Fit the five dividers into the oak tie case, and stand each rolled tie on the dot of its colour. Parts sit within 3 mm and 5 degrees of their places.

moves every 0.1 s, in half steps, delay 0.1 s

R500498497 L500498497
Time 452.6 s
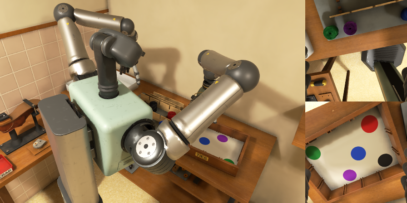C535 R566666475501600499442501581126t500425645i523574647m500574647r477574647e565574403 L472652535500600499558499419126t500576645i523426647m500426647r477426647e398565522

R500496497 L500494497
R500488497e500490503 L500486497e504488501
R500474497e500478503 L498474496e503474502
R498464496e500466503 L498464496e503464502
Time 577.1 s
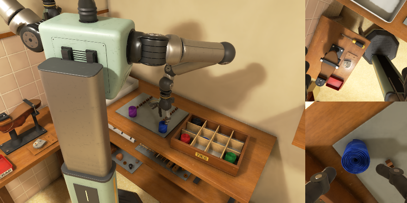C535 R520704508501600498461502592056t500462645i523603629m500536647r477603629e577591486 L369605560501600500597499477126t500576645i523426647m500426647r477426647e322519502

hold
R501504498t500496500m500504500
R502514497501500498500t500495500m500505500
R501524496
R500530497
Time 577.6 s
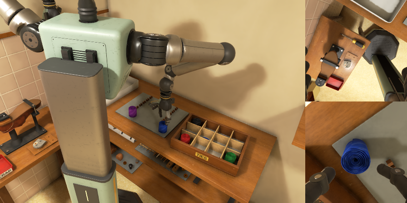C535 R521705508502600498461502592060t500460645i523603629m500538647r477603629e577592486 L369605560501600500597499477126t500576645i523426647m500426647r477426647e322519502

R500530497
R500524497
R501516498
R500508500
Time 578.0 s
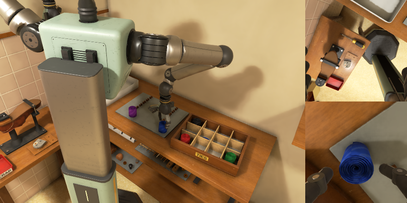C535 R521712507502600498461503592065t500458645i523603629m500540647r477603629e576596487 L369605560501600500597499477126t500576645i523426647m500426647r477426647e322519502

R500502497
hold
R500498497
hold
Rt500509500i500501499m500491500r500501499
Rm500489500
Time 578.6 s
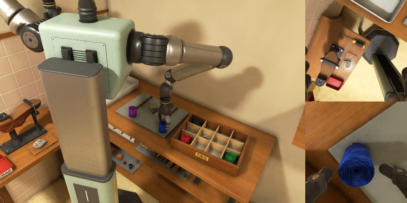C535 R520713507502600498461502592065t500458645i523603629m500540647r477603629e576596487 L369605560501600500597499477126t500576645i523426647m500426647r477426647e322519502

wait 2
Rt500503500m500496500
Rt500505501m500495500
Rt500508500m500493499
Rt500509500m500491499
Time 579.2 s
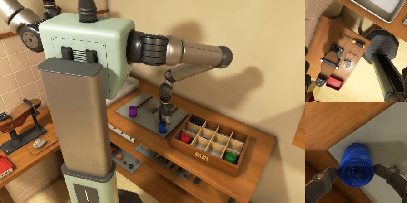C535 R520713507502600498461502592048t500466645i523604628m500531647r477604628e576596487 L369605560501600500597499477126t500576645i523426647m500426647r477426647e322519502

Rt500510499m500490498
Rm500488498
Rt500509498m500486497
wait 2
R501488498
R500472497
R500448497e511470495
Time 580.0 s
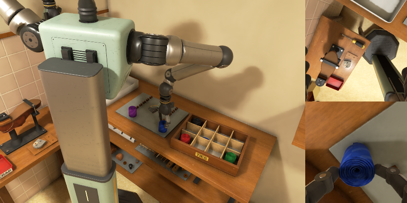C535 R521711507502600498461502592046t500467646i523604628m500532647r477604628e576596487 L369605560501600500597499477126t500576645i523426647m500426647r477426647e322519502

R501426498e512458494
R508414496e517452483
R521414491e521454464
R558440478500504500500e530460421
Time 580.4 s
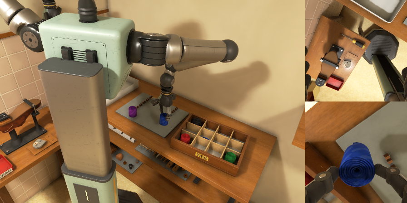C535 R522695507502600499461502592046t500467646i523604628m500532647r477604628e579588484 L369605560501600499597499477126t500576645i523426647m500426647r477426647e322519502

R593470466500508500500
R611492459500510500500
R616498458500510500500
R615500460498510499500
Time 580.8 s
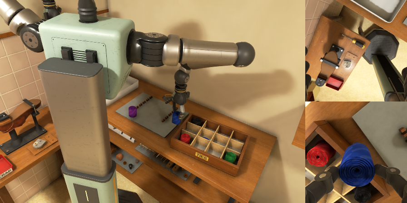C535 R541689500501600498466502594046t500468646i523604628m500532647r477604628e586581460 L369605560501600500597499477126t500576645i523426647m500426647r477426647e322519502

R614500461498510499500
R613498463500510500500
R608500462501510498500
R596510466500508497500
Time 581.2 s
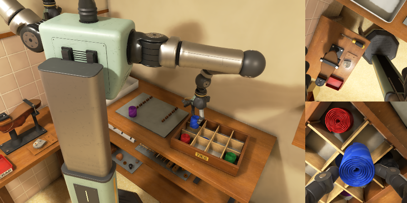C535 R566689492500600498473502596046t500468646i523604628m500532647r477604628e585579436 L369605560501600500597499477126t500576645i523426647m500426647r477426647e322519502

R574520472500506497500
R544524483
R517524493
R504514498
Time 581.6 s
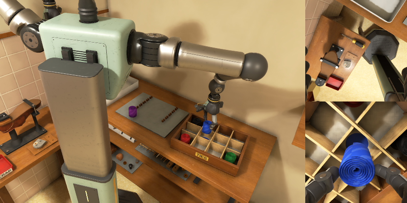C535 R580694486501600497477503597046t500468646i523604628m500532647r477604628e583578429 L370604560501600500597499477126t500576645i523426647m500426647r477426647e322519502

hold
R497498498
hold
hold
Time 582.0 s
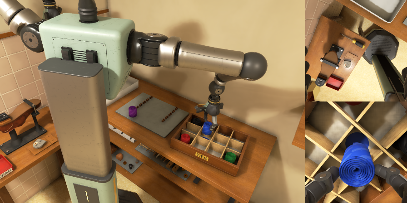C535 R580695487501600498477503597046t500468646i523604628m500532647r477604628e583578429 L369605560501600500597499477126t500576645i523426647m500426647r477426647e322519502

hold
R497498500
R494498501
R496498499
hold
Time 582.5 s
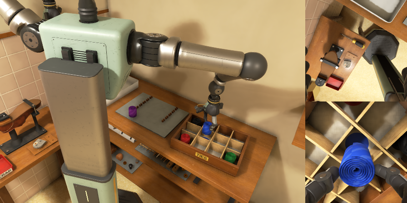C535 R580695487502600498477503597046t500468646i523604628m500532647r477604628e583579430 L370605560501600500597499477126t500576645i523426647m500426647r477426647e322519502

hold
R500508497
R501518496
R501530496
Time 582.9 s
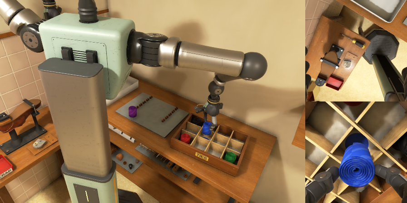C535 R580696487502600498477503597046t500468646i523604628m500532647r477604628e583579430 L369605560501600500597499477126t500576645i523426647m500426647r477426647e322519502

R500538497502502501500
R500544497
R498544499
R498540499
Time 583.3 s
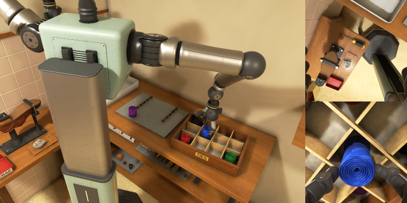C535 R580704486501600498478502597046t500468646i523604628m500532647r477604628e584580435 L370605560501600500597499477126t500576645i523426647m500426647r477426647e322519502

R498534499
R498524499
R497512498
R497504498
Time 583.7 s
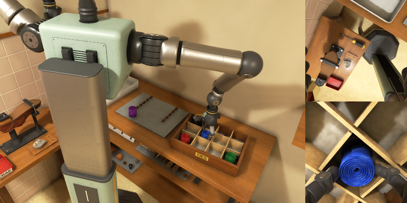C535 R580712486501600498478502597046t500468645i523604628m500532647r477604628e585582440 L370605560501600500597499477126t500576645i523426647m500426647r477426647e322519502

hold
hold
hold
Rt500500499m500498500
Rt500500499m500499500
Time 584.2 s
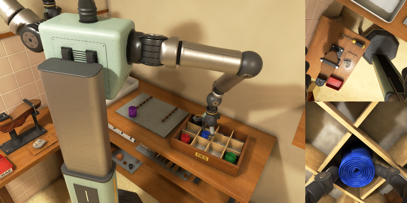C535 R580712486501600498478502597046t500467645i523604628m500531647r477604628e585582441 L369605560501600500597499477126t500576645i523426647m500426647r477426647e322519502

Rt500501500m500501500
Rt500500501
hold
Rt500499500m500501500
Rt500497500m500503500
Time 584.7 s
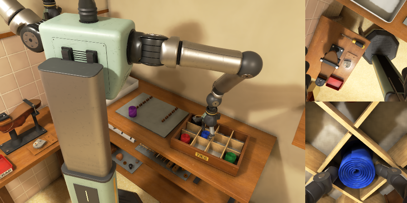C535 R580713486501600498478502597051t500465645i523604628m500534647r477604628e585582441 L370605560501600500597499477126t500576645i523426647m500426647r477426647e322519502

Rt500495500m500505500
Rt500496500m500503500
Rt500498500m500501500r500499501
R498496499i500499501
R498484499
R498468499
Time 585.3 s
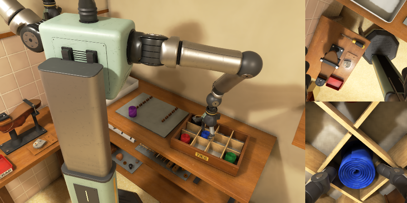C535 R580713486501600498478502597057t500462645i523604628m500537647r477603628e585582441 L369605560501600500597499477126t500576645i523426647m500426647r477426647e322519502

R494444501500498500500
R481428509500496500500
R445444525500486500500
R408472545500474500500
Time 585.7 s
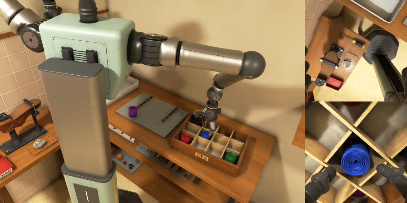C535 R578702487501600498476502597057t500462645i523603629m500537647r477603629e584580434 L370604560501600500597499477126t500576645i523426647m500426647r477426647e322519502

R389490555499468502500
R385498560499468502500
R386500559500468500500
R385498558500466500500e490524623
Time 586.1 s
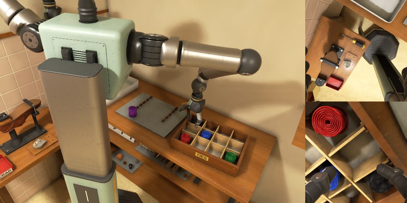C535 R557699498501600498456502590057t500462645i523603629m500537647r477603629e586582448 L369605560501600500597499477126t500576645i523426647m500426647r477426647e322519502

R384498555500468500500e480524631
R387498554500468500500e468522634
R384500555500466500500
R385498558500466500500
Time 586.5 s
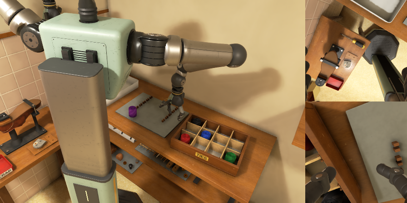C535 R533699511502600498435502576057t500462645i523603629m500537647r477603629e582588475 L369605560501600500597499477126t500576645i523426647m500426647r477426647e322519502

R386498556500468500500
R386498556500468500500e418518621
R386498556500468500500e412512612
R388498557500466500500e407512598
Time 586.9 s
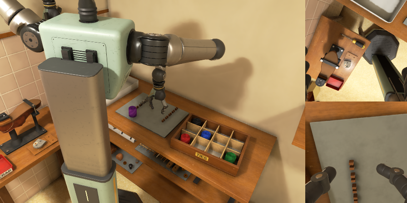C535 R508699524502600499419503558057t500462645i523603629m500537647r477603629e567593503 L369605560501600500597499477126t500576645i523426647m500426647r477426647e322519502

R387498554500466500500e401514586
R390500554502468501500e396510576
R401506549502472501500
R419516540502476501500
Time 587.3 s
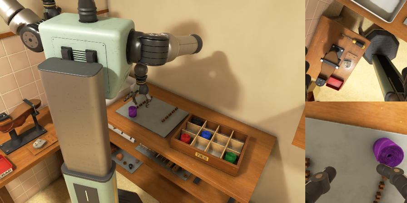C535 R484699537503600499407503536057t500462645i523603629m500537647r477603629e546595522 L369605560501600500597499477126t500576645i523426647m500426647r477426647e322519501

R452522522500486500500
R481524509502494501500
R497516500502498501500
hold
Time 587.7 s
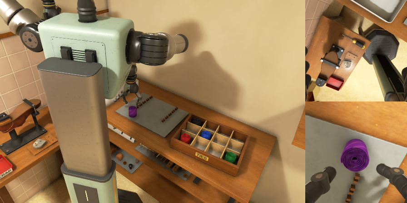C535 R472703544503600500403503525057t500462645i523603629m500537647r477603629e533599528 L369605560501600500597499477126t500576645i523426647m500426647r477426647e322519501

hold
R501498498
hold
hold
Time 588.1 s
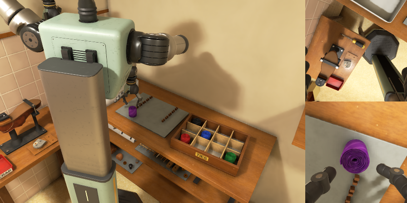C535 R472704544503600500403503525057t500462645i523603629m500537647r477603629e533599528 L369605560501600500597499476126t500576645i523426647m500426647r477426647e322519501

R504498498
R505498496
R505498496
hold
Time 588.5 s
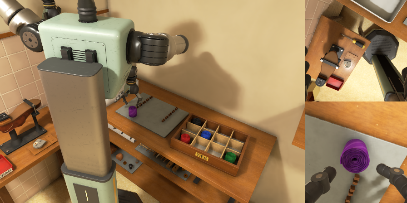C535 R472704544503600500403503525057t500462645i523603629m500537647r477603629e534599528 L369605560501600500597499477126t500576645i523426647m500426647r477426647e322519501

hold
hold
R500510497t500497500m500503500
R500520497t500495500m500504500
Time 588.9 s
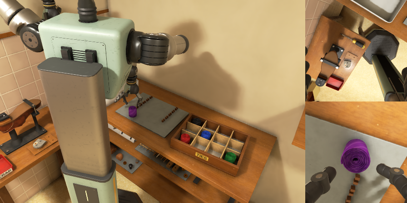C535 R473704544503600500403503525057t500462645i523603629m500537647r477603629e534599528 L369605560501600500597499477126t500576645i523426647m500426647r477426647e322519501

R500528497
R501530498
R502528497
R502522497
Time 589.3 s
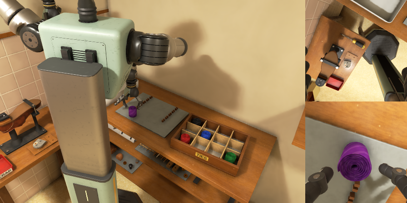C535 R472710543503600500403503525065t500458645i523603629m500540647r477603629e532602527 L369605560501600500597499477126t500576645i523426647m500426647r477426647e322519501

R501512498
hold
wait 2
Rt500510500i500501499m500489500r500501499
hold
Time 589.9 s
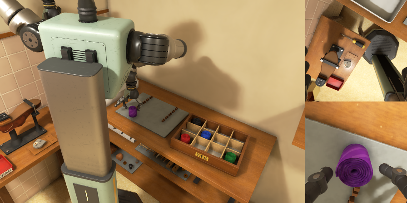C535 R472713544503600500403503525065t500458645i523603629m500540647r477603629e532604527 L369605560501600500597499477126t500576645i523426647m500426647r477426647e322519501

R501498498499500502500
hold
Rt500504499m500496499
Rt500505498m500494498
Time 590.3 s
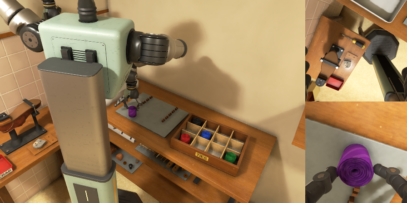C535 R472713544502600499403502525049t500465646i523604628m500532647r477604628e532604527 L369605560501600500597499477126t500576645i523426647m500426647r477426647e322519501

Rt500507498m500492498
Rt500508497m500490497
Rm500489497
Rt500508498m500487497
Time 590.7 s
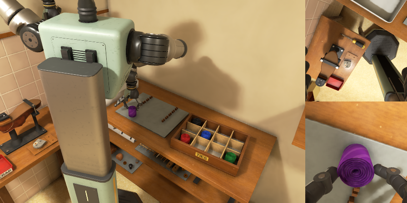C535 R472713544502600499403502525047t500467645i523604628m500532647r477604628e532604527 L369605560501600500597499477126t500576645i523426647m500426647r477426647e322519501

hold
hold
R502486497
R502470497e505478506
R502446497
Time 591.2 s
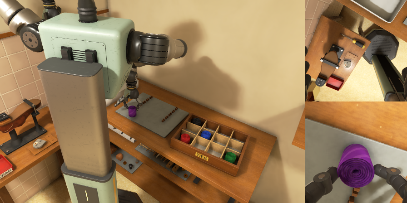C535 R472712544502600499403502525047t500467644i523604628m500531646r477604628e532604527 L369605560501600500597499477126t500576645i523426647m500426647r477426647e322519501

R504424498
R509412494e520444507
R524412488500498500500e525420506
R562440476500494500500e553436484
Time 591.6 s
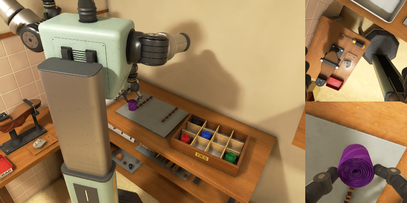C535 R473697543502600500403502525047t500467644i523604628m500531646r477604628e536594528 L369605560501600499597499477126t500576645i523426647m500426647r477426647e322519501

R597474464500492500500e586462456
R615494457500492500500e597484437
R619498455500492500500e598484425
R616500455500492500500
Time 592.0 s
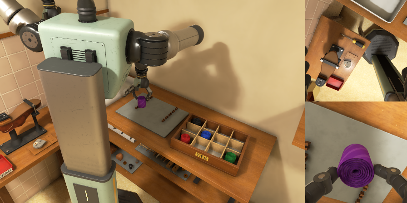C535 R491689537502600500402502520047t500467644i523604628m500531646r477604628e552584520 L369605560501600499597499477126t500576645i523426647m500426647r477426647e322519501

R615498457500492500500
R616500455498490499500
R613500456498490499500
R616500455500492497500
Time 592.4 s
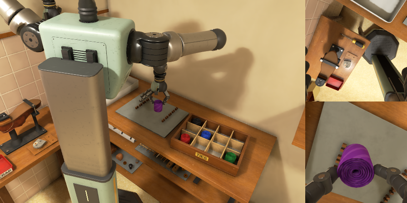C535 R515689527502600500401502513047t500467644i523604628m500531646r477604628e572582499 L369605560501600500597499477126t500576645i523426647m500426647r477426647e322519501

R615498457501492498500
R618498456500492500500
R616500455500492500500
R616500455501490498500
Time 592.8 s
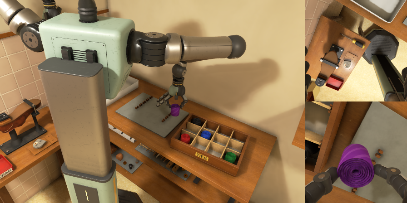C535 R540689518502600499400502507047t500467644i523604628m500531646r477604628e583580473 L369605560501600500597499477126t500576645i523426647m500426647r477426647e322519502

R615498457500490497500
R612498457500492497500
R612498457501492498500
R613498456500490500500
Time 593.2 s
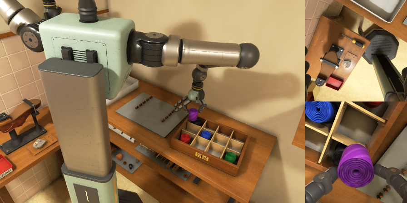C535 R565689508502600499400502501047t500467644i523604628m500531646r477604628e586579450 L369605560501600500597499477126t500576645i523426647m500426647r477426647e322519502

R613498456500490500500
R613498456500492497500
R609500458500492497500
R596508463501492498500
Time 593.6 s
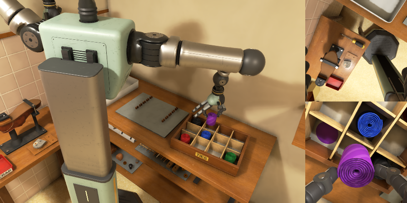C535 R590689499502600499400502494047t500467644i523604628m500531646r477604628e585579437 L370605560501600500597499477126t500576645i523426647m500426647r477426647e322519502

R578518470501494498500
R546524481500496497500
R517524493
R500514497
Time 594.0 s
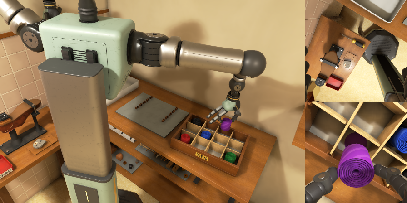C535 R607693492502600500401502490047t500467644i523604628m500531646r477604628e585579436 L370604560501600500597499477126t500576645i523426647m500426647r477426647e322519502

R497502498500500500500
hold
hold
hold
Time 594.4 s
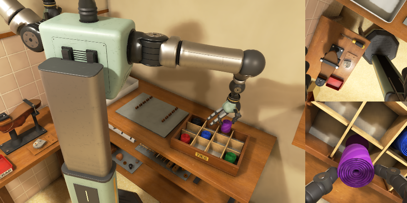C535 R607695492502600499401502489047t500467644i523604628m500531646r477604628e585579437 L370605560501600500597499477126t500576645i523426647m500426647r477426647e322519502

hold
R497498500
R494498501
hold
hold
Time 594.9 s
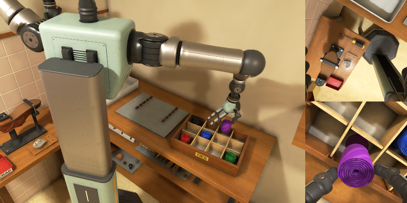C535 R607695492502600499401502489047t500467644i523604628m500531646r477604628e585579437 L370605560501600500597499477126t500576645i523426647m500426647r477426647e322519502

hold
R500506497502500501500
R501518498
R501530498500500503500
